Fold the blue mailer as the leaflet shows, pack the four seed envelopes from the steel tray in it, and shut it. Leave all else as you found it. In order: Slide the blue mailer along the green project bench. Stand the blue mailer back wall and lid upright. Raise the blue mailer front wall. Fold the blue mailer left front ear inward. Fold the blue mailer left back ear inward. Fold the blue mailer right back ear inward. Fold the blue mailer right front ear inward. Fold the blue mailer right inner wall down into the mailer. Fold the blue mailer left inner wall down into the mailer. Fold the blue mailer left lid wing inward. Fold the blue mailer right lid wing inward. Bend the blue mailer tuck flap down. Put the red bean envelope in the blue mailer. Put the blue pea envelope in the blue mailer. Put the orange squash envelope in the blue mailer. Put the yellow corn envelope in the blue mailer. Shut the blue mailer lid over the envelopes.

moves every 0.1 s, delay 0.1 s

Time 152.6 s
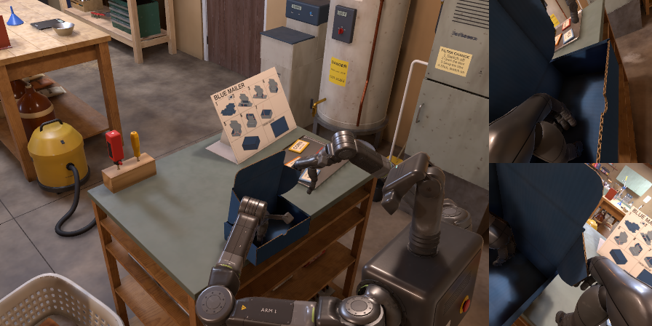C534 R550726549489599493418495557050t515514624i521579626m504579625r487580622l472582610e638724555 L516752514500600499481499402027t515476625i521435626m504432626r487433622l472431609e487723419

R498499477503503510500 Lt499505500i501488501
R493496475506503513500 Lt499504500
R485493477509503514500 Lt499503500i501488501m500497501
R477491482512503513500i500498500 Lt499502500
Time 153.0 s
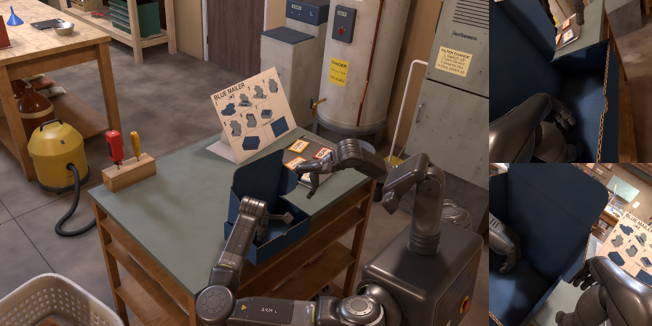C534 R548726541476597499422481560049t515514624i521576625m504579625r487580622l472582610e639728554 L516752514500600499481499402029t515477625i521432625m504433626r487433622l472431609e487723419

R470490488515502511500i501500500 Lt499501500
R465493496517501509500i501502500
R463497503517501507500i501503500 Lt499500501i500492502
R463502510515501505500i500505501 Lt499499501m500498501
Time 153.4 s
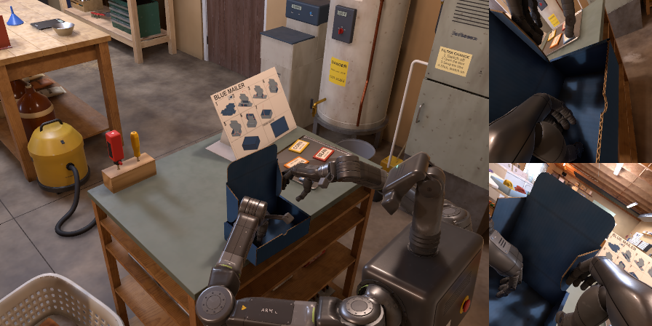C534 R537723538463591518428459556048t515514624i521574625m504580625r487580622l472582610e629730552 L516752513500600500481500402029t515476624i521431625m504432625r487433622l472431609e487723418

R470504511512500503500i500505501 Li500493502
R482504507e493499499 Lt499499500m500499501
Re499498501 Lt499499500i500494502m500500501
Rm500503500 Lt499498499i500495501
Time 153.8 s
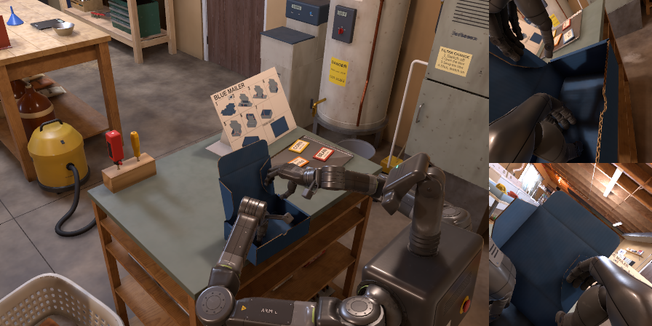C534 R527724541459586530430450550049t515514624i521579626m504578625r487580622l472582610e625730552 L516752513500600500481500402029t515475625i521431626m504432626r487433622l472431609e487723418

hold
R502500500t500498500i500502500m500505500r500502500l500502500 Lt499497499i500495501m500501500
R514499495497500500500t500492500i500508500m500512500r500508500l500508499 Li500495501
R527499488495500500500t500487500i500513500m500520500r500513500l500512498 Lt500498500i500495501
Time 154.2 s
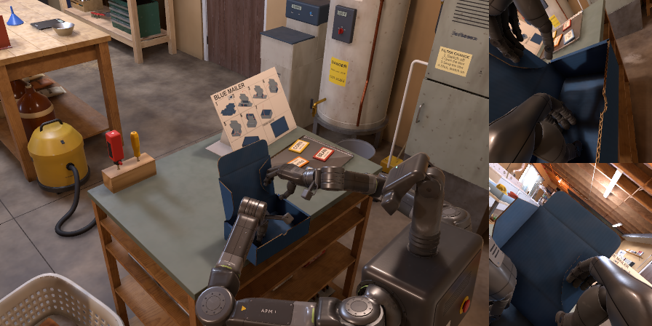C534 R528724541459586529430450550052t515513625i521581626m504579625r487581622l472583610e626730552 L516752514500600500481500402026t514474624i521432626m504433626r487433622l472431609e487723418

R537498483492500499500t500483500i500516500m500526499r500516500l500514496 Lt500498500i500496501
R539498482491499498500t500482499i499520498m500526497r500517500l500513494 Lt500497500
R539495483490499497500t500486498i499519496m500512499r500510500l500510495 Lm500501500
R536490484491498496500i500514495m500501501r500508499e520489505 Lt501497500
